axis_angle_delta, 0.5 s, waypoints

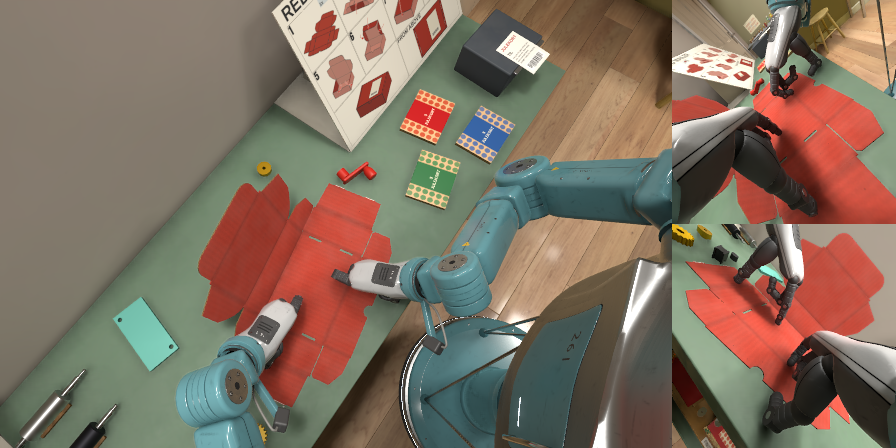R 428 -37 -2, 7 1 -100, 99 9 7, 29, tips 16 16 107, 16 78 107, 6 44 74. L 526 88 12, 1 -1 -100, 0 100 -1, 72, tips 15 13 123, 15 -104 124, 6 -44 74. Base. Camera 417 109 770, 13 -29 -95, -91 -42 0

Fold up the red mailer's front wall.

right position: 1.0 0.0 -0.1; rotation: -0.36 0.93 -0.11 0.1; thumb: 0.0 0.0 0.0; index: 0.0 0.0 0.0; middle: 0.0 -0.1 0.0
left position: -0.2 0.2 -1.3; rotation: 0.82 0.33 -0.46 1.3; gripper: 5.7; thumb: -0.2 -0.8 0.2; index: 0.3 1.4 0.4; middle: 0.0 0.0 0.0
base: 0.0 0.0 0.0
